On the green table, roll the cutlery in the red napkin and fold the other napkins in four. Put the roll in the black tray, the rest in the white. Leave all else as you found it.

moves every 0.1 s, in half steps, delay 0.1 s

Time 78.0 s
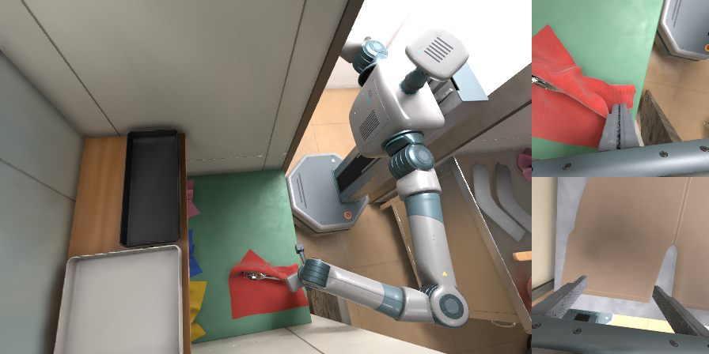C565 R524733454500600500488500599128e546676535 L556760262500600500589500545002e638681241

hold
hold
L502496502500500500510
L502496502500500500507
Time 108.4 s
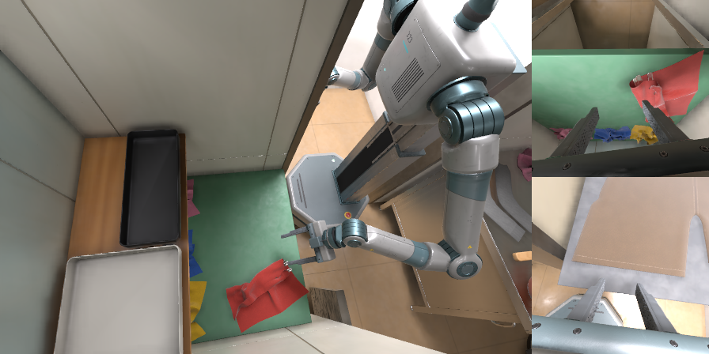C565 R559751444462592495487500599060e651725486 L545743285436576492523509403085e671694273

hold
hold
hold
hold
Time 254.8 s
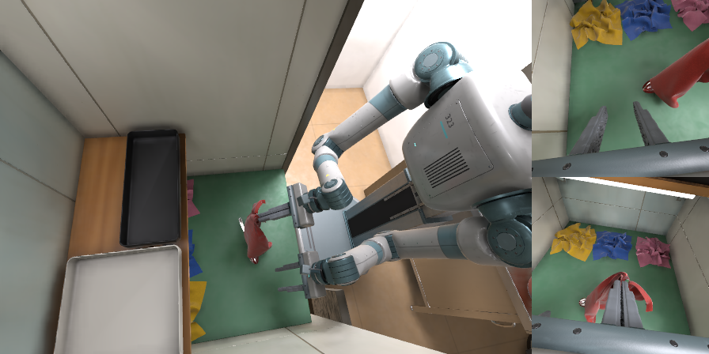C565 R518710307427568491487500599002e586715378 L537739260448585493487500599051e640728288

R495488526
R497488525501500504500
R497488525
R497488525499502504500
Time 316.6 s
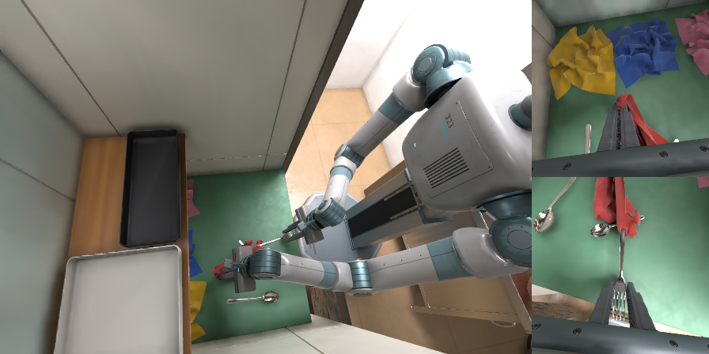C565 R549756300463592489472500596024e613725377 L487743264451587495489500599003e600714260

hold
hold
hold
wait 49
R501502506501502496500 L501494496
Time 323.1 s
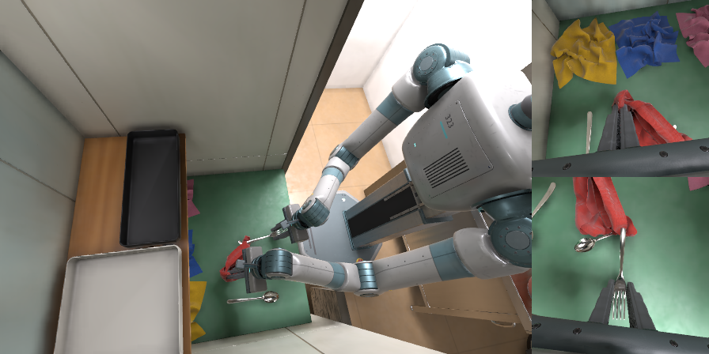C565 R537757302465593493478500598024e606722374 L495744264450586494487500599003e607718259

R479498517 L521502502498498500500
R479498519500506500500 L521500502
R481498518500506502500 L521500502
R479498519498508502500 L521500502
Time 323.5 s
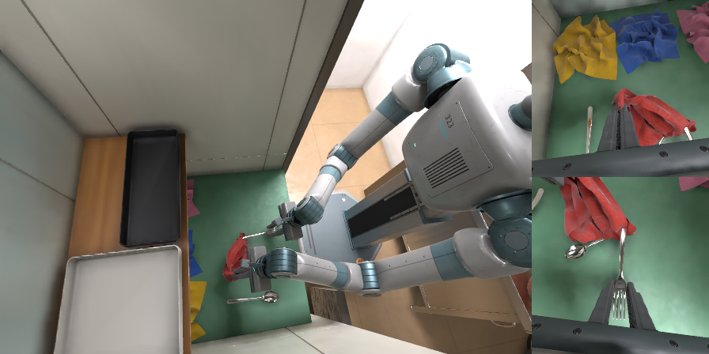C565 R532758305465594494482499598024e604722374 L499745264450586493486500599003e610719259

R479498519498508500500 L521502502
R479496519500506500500 L519502502
R481496516500506500500 L519502502
R488498513
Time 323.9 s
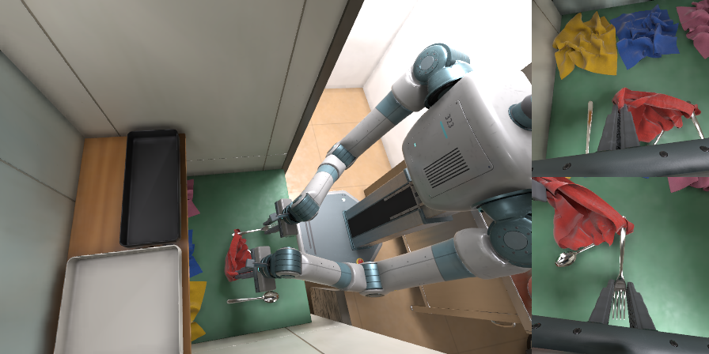C565 R529757308465593495486500599024e602722375 L502745264450586493486500599003e613720259

hold
hold
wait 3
L502498502500500502500
R501498506e491498508
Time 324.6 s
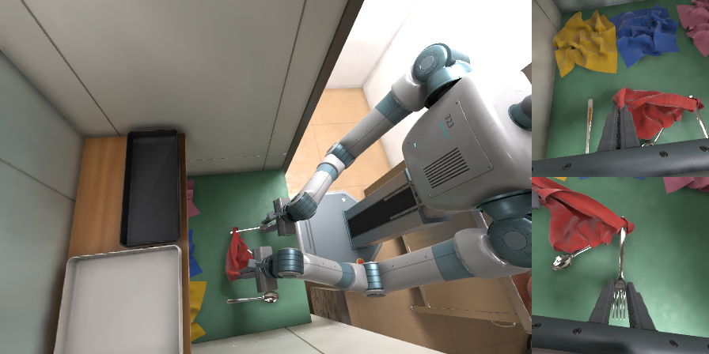C565 R527757309465593496488500599024e602721375 L503746264450586493486500599003e614721259

R502498512
R503498516
R503498516
R503498516
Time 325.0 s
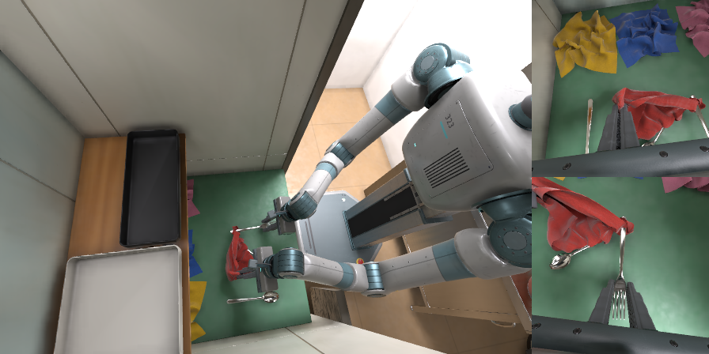C565 R528758311465593496488500599024e601721377 L503746264449586493486500599003e615721259

R503496516
R503498516
R503498516
R503498516
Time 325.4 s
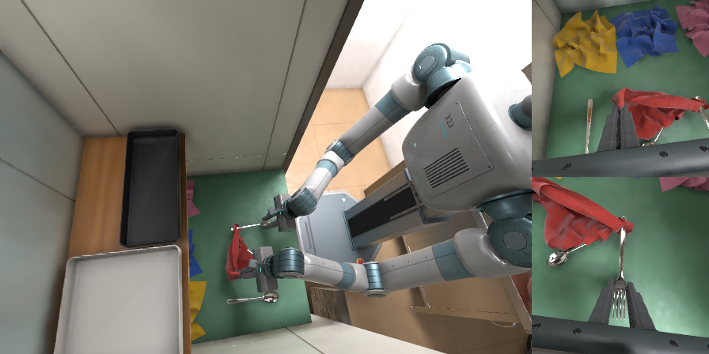C565 R528757313465593495487500599024e602722379 L503746264449586493486500599003e615721259

R503498516
R505498515500502500500
R505498515
R505498515
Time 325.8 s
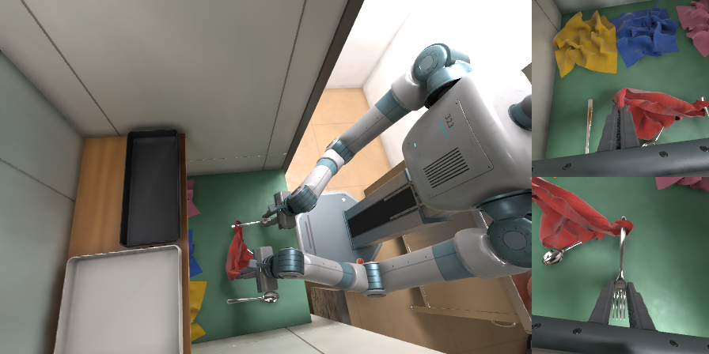C565 R528757316465593496488500599024e603723381 L503746264449586493486500599003e615721259

R503498516
R503498516
R503498516
R503498516
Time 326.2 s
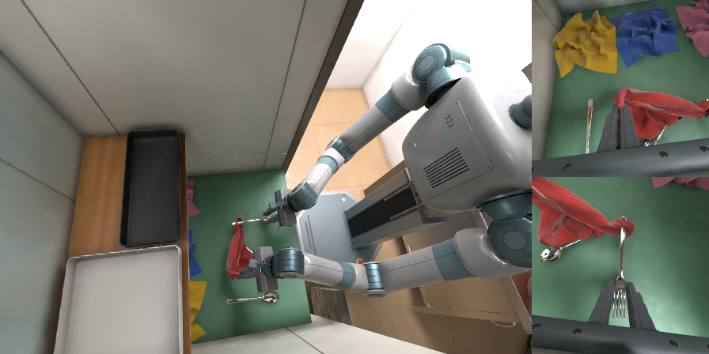C565 R529757318465593496488500599024e603723383 L503746264449586493486500599003e615721259

R503498514
R503498514
R505498515
R503498516
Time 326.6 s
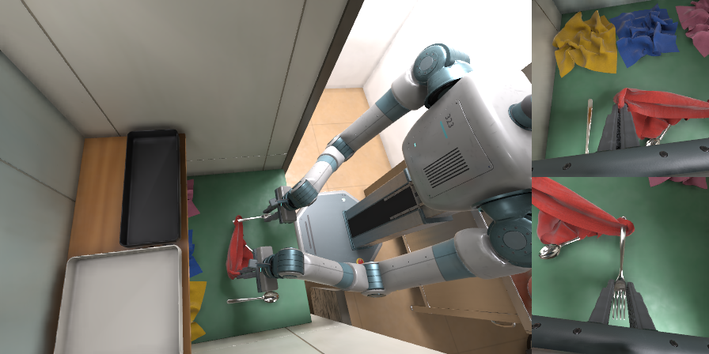C565 R529757321465593496488500599024e604723385 L503746264449586493486500599003e615721259

R503498516
R503498516
R504500518
R504500518
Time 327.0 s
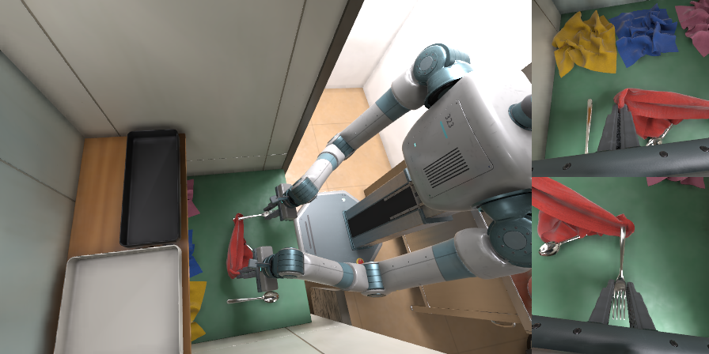C565 R529757323464593495487500599024e605724387 L503746264449586493486500599003e615721259

R504500518
R504498518
R505498515
R505500513
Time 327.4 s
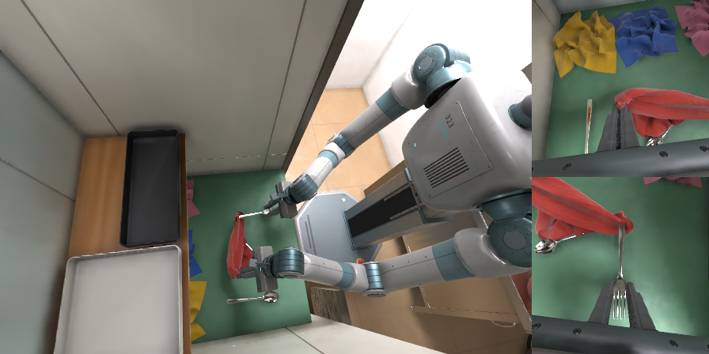C565 R530757325464593495487500599024e605724389 L503746264449586493487500599003e615721259

hold
R501500506 L502496498
hold
hold
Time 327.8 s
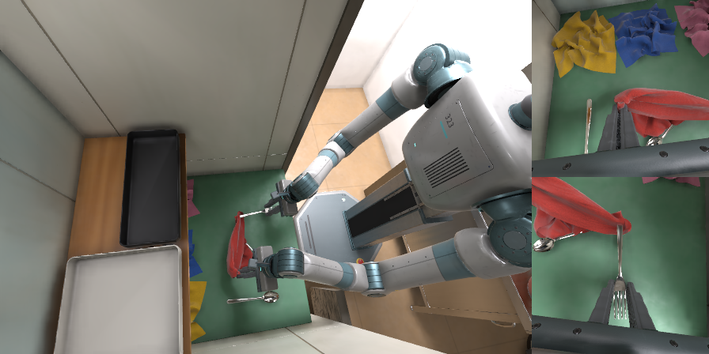C565 R530757326464593495487500599024e606724390 L503746264449586493487500599003e615721259

hold
hold
hold
hold
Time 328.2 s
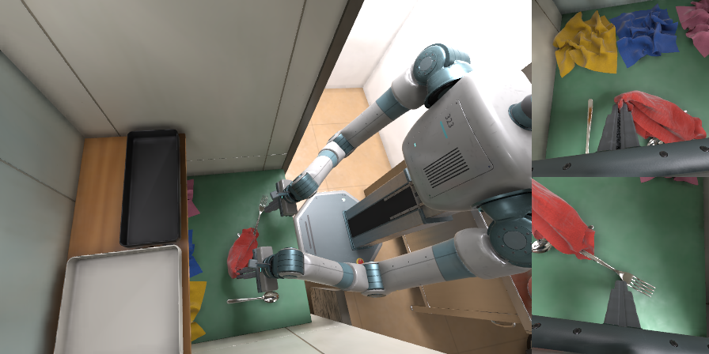C565 R530758327465593496488500599000e606724390 L503746264449586493486500599003e615721259

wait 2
R502492502500500500510 L502508502500500500511
R504488501 L502516502500500500527
R504484501 L502520502
R504484501500500500505 L502514502
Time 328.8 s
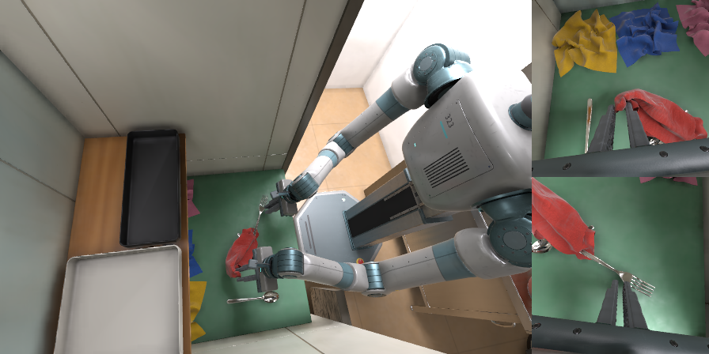C565 R530757327465593496488500599010e606724390 L503747264450586493486500599030e615721259

R504484501 L509498502
R504486501500500500505 L517482503
R504486501 L523470503
R504484501500500500505 L523466503
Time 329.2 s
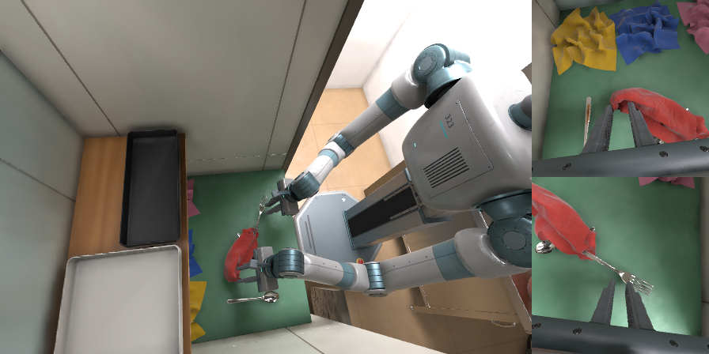C565 R531754327465594496488500599020e605724389 L504748264449586493486500599030e617722259

R504484501 L523466503
R504484501500500500505 L523466503
R504486501 L523468503
R504486501 L521468504
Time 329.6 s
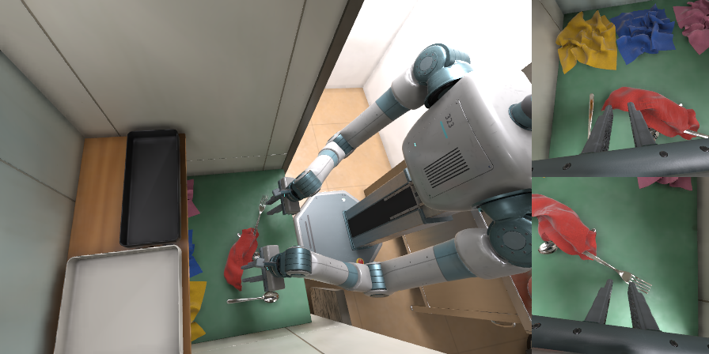C565 R531752327465594496488500599030e605724389 L508742264449586493486500599030e618722259

L515478503
R502494502
hold
hold
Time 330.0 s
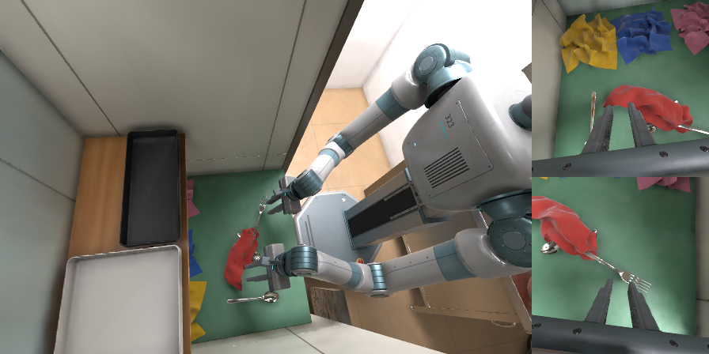C565 R532750327465594496488500599030e604724388 L511738265449586493486500599030e618722259

R495500497497490505503
R491502494496480509505
R488504490495472513500
R488504490495470513503
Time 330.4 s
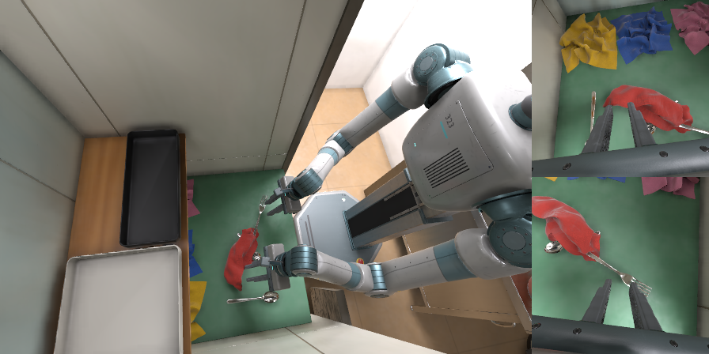C565 R530750326462592492481501598035e604724391 L511738265449586493486500599030e618722259

R487506488495470513500
R485506489495472513503
R485504489495472513500
R487504488495470513500
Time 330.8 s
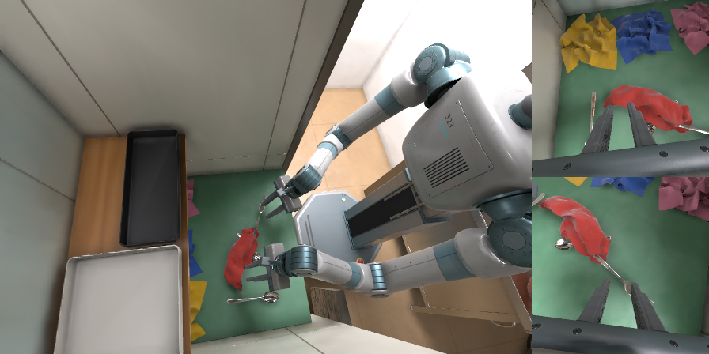C565 R527752324457588482463501593041e604724398 L511738265449586493486500599030e618722259

R487504488492470512500e486492550
R487504488492470512505
R488504490493472514500
R490506490495474513500
